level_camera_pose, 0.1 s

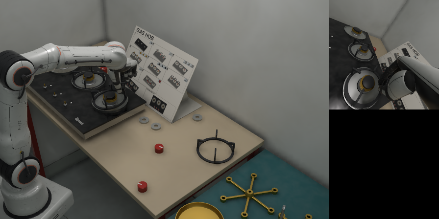R -191 1052 1523, 3 100 6, 5 -6 100, 0, tips 22 54 176, 34 75 179, 10 75 177, -14 60 79, -31 60 72. Base. Camera 1187, 0 61 79, 100 0 0
R452763631503600506505494600000t500500500i500500500m500500500r500500500l500500500 B500500500

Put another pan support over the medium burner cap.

R453764631498600507506493600001t504535484i495481492m498485492l501500500
